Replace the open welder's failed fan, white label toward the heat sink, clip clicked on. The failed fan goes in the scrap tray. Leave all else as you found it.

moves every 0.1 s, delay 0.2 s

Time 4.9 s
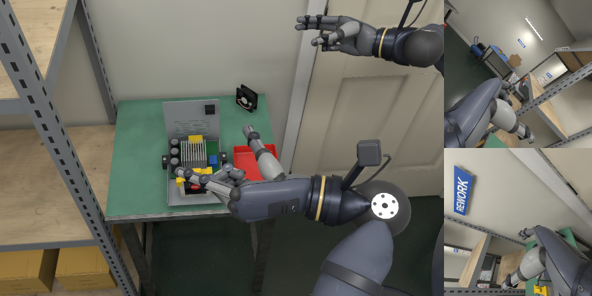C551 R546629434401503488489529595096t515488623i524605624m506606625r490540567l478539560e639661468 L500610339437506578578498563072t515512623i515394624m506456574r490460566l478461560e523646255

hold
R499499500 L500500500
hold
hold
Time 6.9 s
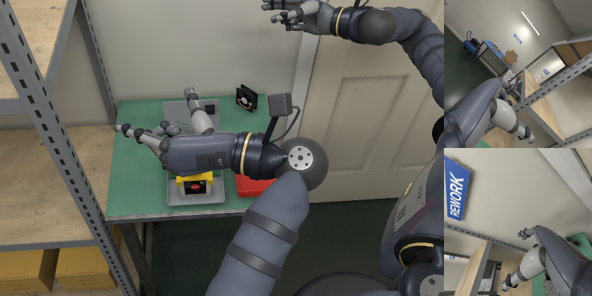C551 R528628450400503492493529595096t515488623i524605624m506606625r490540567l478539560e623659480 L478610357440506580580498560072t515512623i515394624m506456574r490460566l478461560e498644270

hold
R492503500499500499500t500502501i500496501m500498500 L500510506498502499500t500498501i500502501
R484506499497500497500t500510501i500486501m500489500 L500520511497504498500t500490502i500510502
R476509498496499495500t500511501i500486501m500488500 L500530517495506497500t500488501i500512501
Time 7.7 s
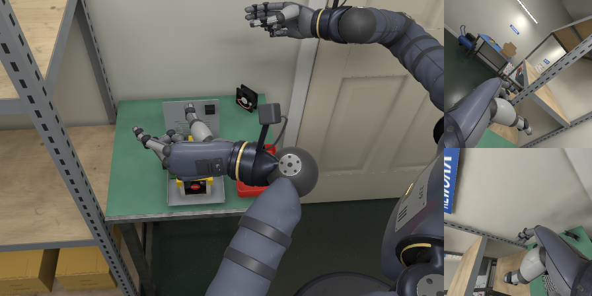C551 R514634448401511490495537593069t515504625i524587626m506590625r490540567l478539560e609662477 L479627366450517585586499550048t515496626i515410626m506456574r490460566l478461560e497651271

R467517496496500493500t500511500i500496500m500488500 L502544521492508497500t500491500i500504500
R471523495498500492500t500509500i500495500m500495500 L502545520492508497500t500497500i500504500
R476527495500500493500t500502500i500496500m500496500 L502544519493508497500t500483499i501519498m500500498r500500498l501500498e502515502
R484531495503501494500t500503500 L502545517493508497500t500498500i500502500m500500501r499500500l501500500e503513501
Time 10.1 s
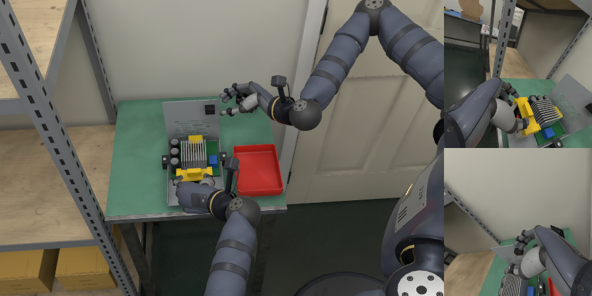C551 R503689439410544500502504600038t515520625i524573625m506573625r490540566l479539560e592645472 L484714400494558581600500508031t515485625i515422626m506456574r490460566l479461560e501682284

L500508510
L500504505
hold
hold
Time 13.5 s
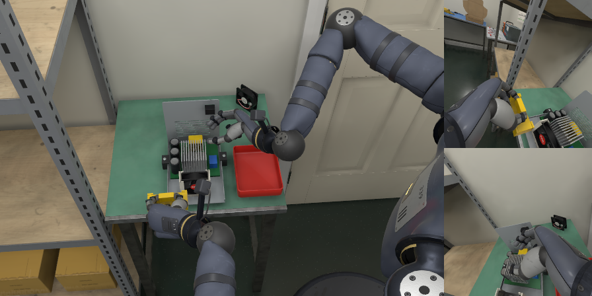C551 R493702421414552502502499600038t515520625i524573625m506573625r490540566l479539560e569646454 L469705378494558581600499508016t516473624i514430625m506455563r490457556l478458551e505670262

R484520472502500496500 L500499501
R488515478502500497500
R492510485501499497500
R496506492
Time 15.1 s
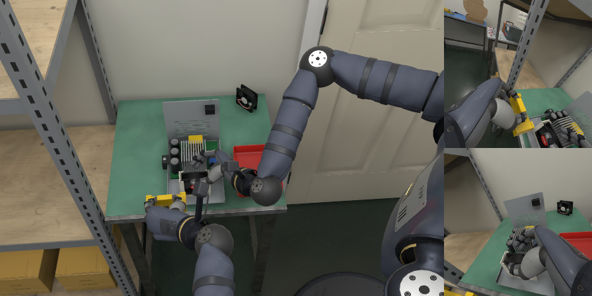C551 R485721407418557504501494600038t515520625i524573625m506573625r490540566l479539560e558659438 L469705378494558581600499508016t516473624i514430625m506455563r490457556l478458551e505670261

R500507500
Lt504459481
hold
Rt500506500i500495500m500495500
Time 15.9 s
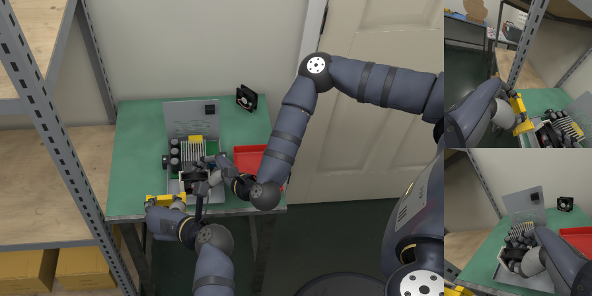C551 R485724406418557504500494600028t515525625i524568625m506569625r490540566l479539560e557661437 L469705378494558581600499508016t515473624i514430625m506455563r490457556l478458551e505670261

Rt500500499i500495500m500495500
Rt500503499i500499500m500499500
Rt500510497i499497499m500497498r500501499l500500499
Rt501516496i499496498m500495497r500500497l500500497
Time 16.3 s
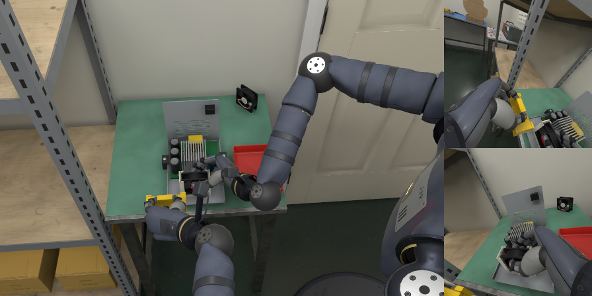C551 R485724406418557504500494600023t515526625i524564626m506564626r490540566l479539560e558661437 L469705378494558581600499508016t515473624i514430625m506455563r490457556l478458551e505670261

R500500500t501516496i499494498m500494497
Rr500500497l501500497
Ri499493498r500500497
Rr500500497l500500498
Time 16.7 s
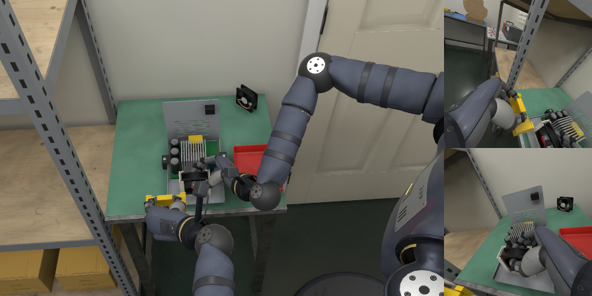C551 R485725406418557504500494600021t515529624i523565625m506565625r490540563l479539557e557661437 L469705378494558581600499508016t515473624i514430625m506455563r490457556l478458551e505670261

Rr500500497l500500498
hold
R500494501r500501498l500501498
R500483501
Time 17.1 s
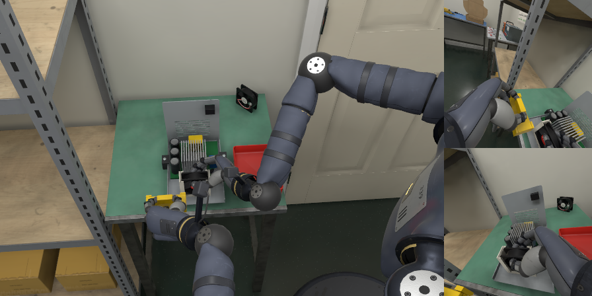C551 R485724406418557504500494600020t515529624i523564625m506565625r491540559l479540554e558661437 L469705378494558581600499508016t515473624i514430625m506455563r490457556l478458551e505670261

R500473500
R500467500r499501498l500501498
R501464501
R502463501
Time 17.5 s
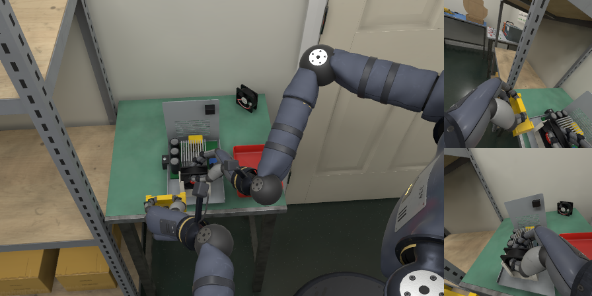C551 R484714406418557504500494600020t515529624i523564625m506564625r490541557l479541552e558654440 L469705378494558581600499508016t515473624i514430625m506455563r490457556l478458551e505670261

R511467504500499500500t502514496r500502499
R526474510500497500500
R538485514500500499500e516478519
R542496516500507499500e509480509
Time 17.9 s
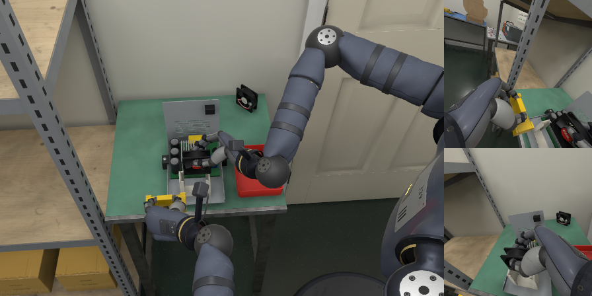C551 R490700409418558502498494600020t515529624i523564625m506564625r490543556l478541551e562644446 L469706377494558581600499508016t515473624i514430625m506455563r490457556l478458551e505670261

R539504514500512500500e501486499
R533508511500515500500e496498494
R528511509500517500500e492505490
R525513508500518500500e489503486
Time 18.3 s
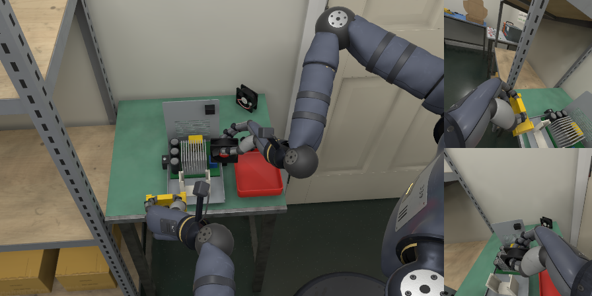C551 R507700415420558514514494599020t515529624i523564625m506564625r490543556l478541551e564639448 L469705378494558581600499508016t515473624i514430625m506455563r490457556l478458551e505670261

R524513508500518500500e489500485
R523512508500518500500e490498485
R521511508500518500500e490497483
R520511507501517500500e491498485
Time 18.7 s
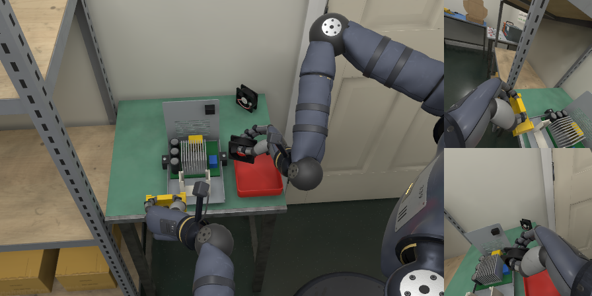C551 R517705420425558532536494593020t515529624i523564625m506564625r490543556l478541551e561639443 L469705378494558581600499508016t515473624i514430625m506455563r490457556l478458551e505670261

R517509506501514500500e493499487
R512506504500510500500e496499493
R507503502499506500500e498499496
R503502501
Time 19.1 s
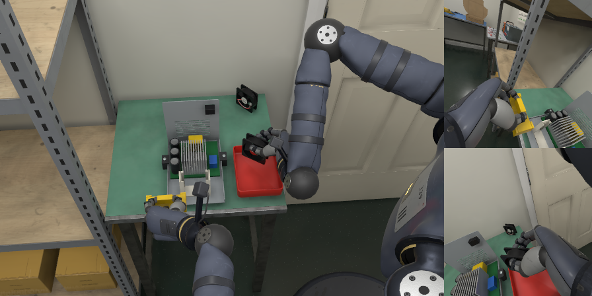C551 R526709423435557550557494582020t515529624i523564625m506564625r490543556l478541551e557638437 L469705378494558581600499508016t515473624i514430625m506455563r490457556l478458551e505670261

hold
hold
hold
R500510500501500500500
R500521500
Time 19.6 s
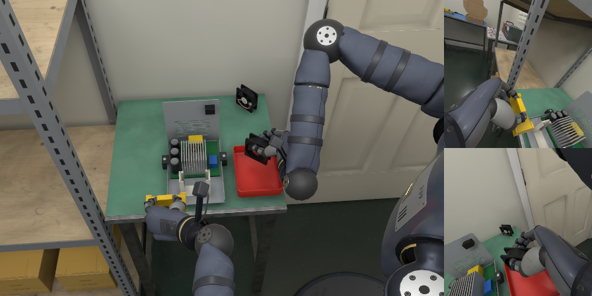C551 R526710424436557551559494581020t515529624i523564625m506564625r490543556l478541551e557638436 L469705378494558581600499508016t515473624i514430625m506455563r490457556l478458551e505670261

R500527500
R500528500500500501500
R501525499
R501520499
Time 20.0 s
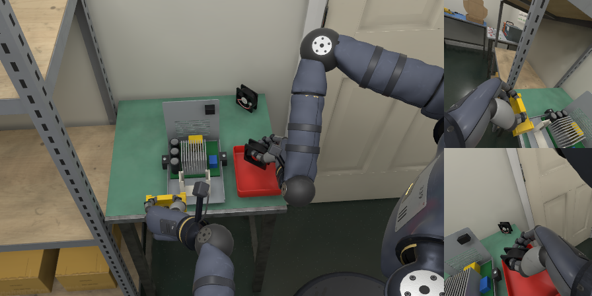C551 R526718424436557552559494580020t515529624i523564625m506564625r490543556l478541551e555644435 L469705378494558581600499508016t515473624i514430625m506455563r490457556l478458551e505670261

R500514500
R501511500t501511498i500495499m500495499
R500506500t500504499i500498499m500498499
Rt500499500i500501500m500501500
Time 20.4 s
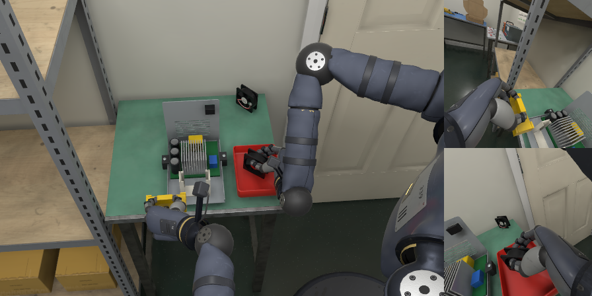C551 R526727424435556552559494580020t515529624i523564625m506564625r490543556l478541551e554652432 L469705378494558581600499508016t515473624i514430625m506455563r490457556l478458551e505670261

Rt500498500i499502500m500502500
Rt500497500i500503500m500503500
Rt500496500i500504500m500504500
Rt500493500i500507500m500507500r500498504l500500503
Rr500499504l500499503
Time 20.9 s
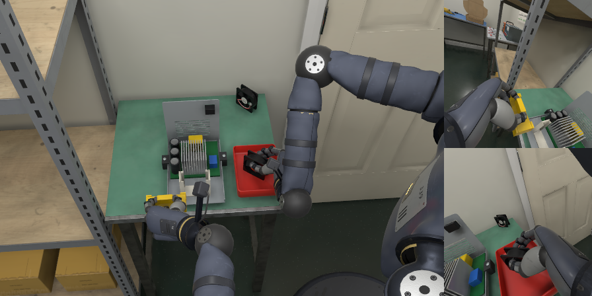C551 R526728424435556552559494580027t515526625i523568625m507568625r490543556l478541551e554652432 L469705378494558581600499508016t515473624i514430625m506455563r490457556l478458551e505670261

Rr500498507l501498506
Rl500499503 Lt503459481i509546476
Rr500500504l500500503
Rr500500502l500500502
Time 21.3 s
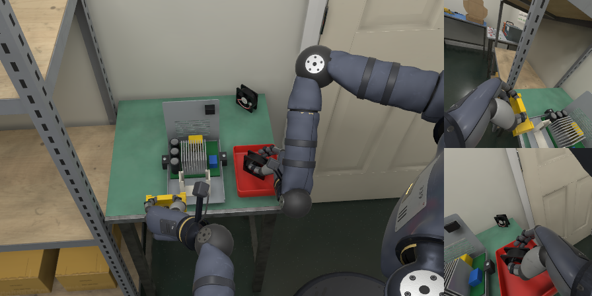C551 R526728424435556552559494580039t515520625i523574625m507574625r490541560l478540555e554652432 L469705378494558581600499508016t515473624i514430625m506455563r490457556l478458551e505670261

R501500500r500500502
Rl500500501
Rr500500501l500500501 Lt508460482
R500498500t500497500i500503500m500504500
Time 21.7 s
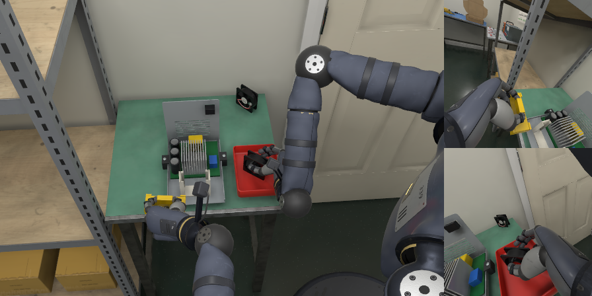C551 R526728424435556552559494580039t515520625i523574625m507574625r490540565l478540558e554652432 L469705378494558581600499508016t511473624i515429625m506455563r490457556l478458551e505670261

R500488500
R500478502500500499500
R499474510498501496500l501499501 Lt509460481
R498476520495502492500t500499500
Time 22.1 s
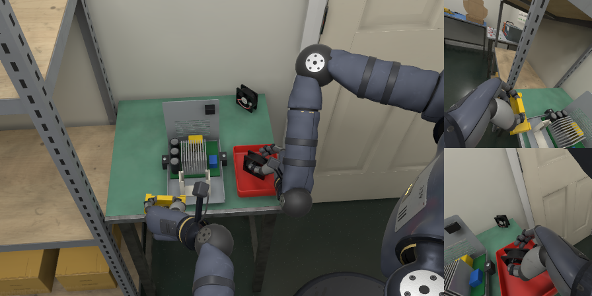C551 R526725424435557551559494581045t515517625i523577625m507577625r490540566l478540559e555648434 L469705378494558581600499508016t511473624i515429625m506455563r490457556l478458551e505670261

R497484530493502489500
R497493537491503486500
R497497540490504485500
R496497540490503486500
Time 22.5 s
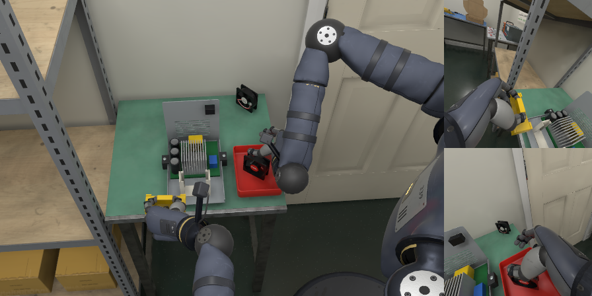C551 R526717432443566549560493580046t515516625i523577625m507578625r490540566l479539560e560639442 L469705378494558581600499508016t513473624i515429625m506455563r490457556l478458551e505670261

R496497539490503486500
R496498539490503485500
R496498540489503485500
R496498540489503486500
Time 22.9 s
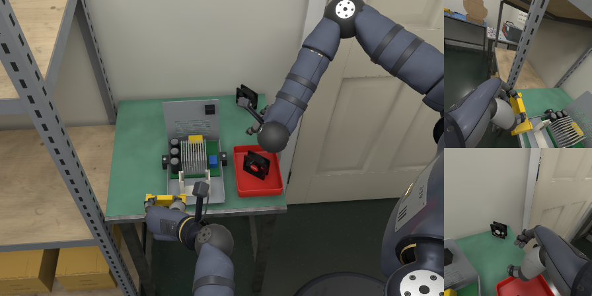C551 R525716449463584540562491578046t515516625i523577625m507578625r490540566l479539560e570633454 L469705378494558581600499508016t514473624i515429625m506455563r490457556l478458551e505670261

R496498540489503486500 Lt508459481i508545476
R496498539489503486500
R496498539489503486500
R495499539489503487500
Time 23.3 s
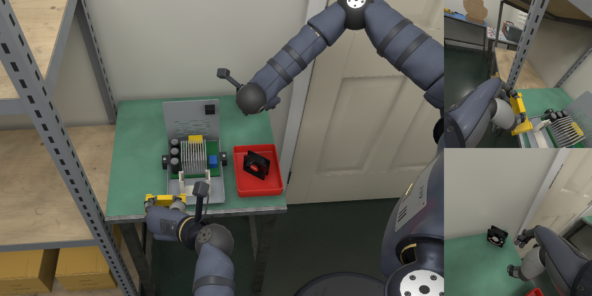C551 R523716468488596524564490576046t515516625i523577625m507578625r490540566l479539560e577633460 L469705378494558581600499508016t515473624i515430625m506455563r490457556l478458551e505670261

R494499540489503487500
R494499538489502487500
R493499530491502490500
R493500520493501493500
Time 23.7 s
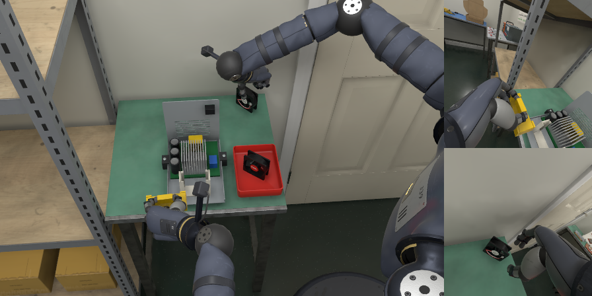C551 R522716485509599506566489575046t515516625i523577625m507578625r490540566l479539560e573640458 L469705378494558581600499508016t517474624i515430625m506455563r490457556l478458551e505670261

R496500510497500496500
hold
R500499500501500500500
hold
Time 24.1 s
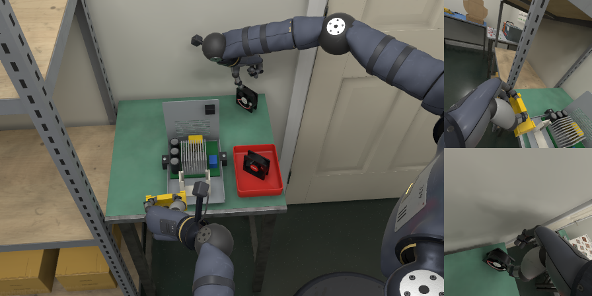C551 R520716492518598497566490575046t515516625i523577625m507578625r490540566l479539560e568646454 L469706378494559581600499508016t517474624i515430625m506455563r490457556l478458551e505670261

hold
R501510500t500504500i500496500m500496500 Lt503459481i509545478
R501520499i500499500m500498500l500500499
R501522499t500509499i500497500m500496500r500500498l500501498
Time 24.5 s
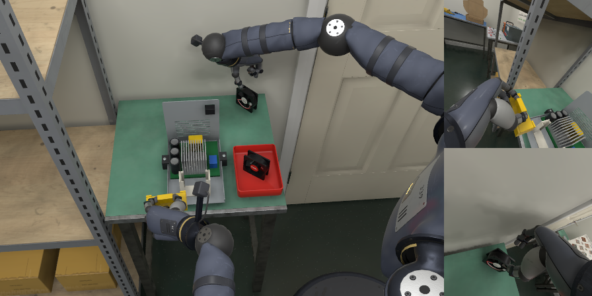C551 R520716492518598498566489574046t515516625i523577625m507578625r490540566l479539560e568646453 L469705378494558581600499508016t517474624i515430625m506455563r490457556l478458551e505670261

R500519500t500502500i500499500m500499500r499500500l500501500
R500517500t500506499i500496500m500496499r500500499l500500499
R500514500t500497500i500499500m500499500r500500501l500500501
R501508500
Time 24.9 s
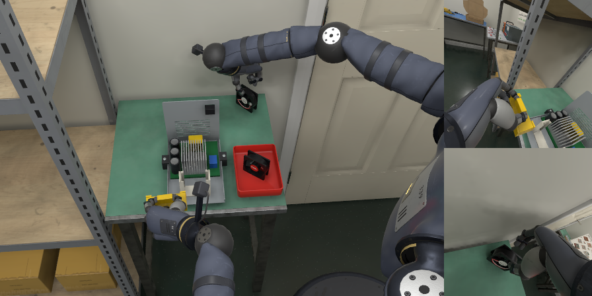C551 R520724492519598498566489574036t515523624i523574625m507574625r490540565l479539559e567652452 L469705378494558581600499508016t517474624i514430625m506455563r490457556l478458551e505670261

Ri500501500r500500501
hold
Rt500504500i500496500m500496500
Rm500495500
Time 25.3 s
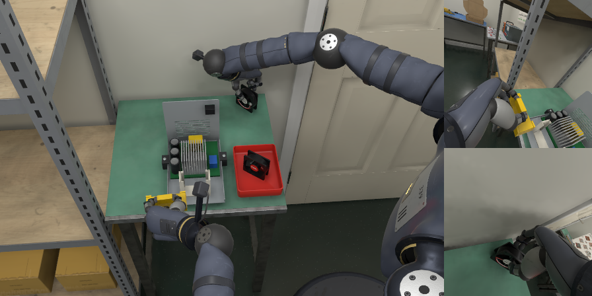C551 R520728492518598498566489574037t515520624i523573625m507573625r490540566l479539559e566654451 L469705378494558581600499508016t517474624i514430625m506455563r490457556l478458551e505670261

Rt500504500i500495500m500495500 Lt502459481i509545477
Rt500504500i500496500m500495500
Ri500496500m500495500
Rt500503500i500495500m500495500
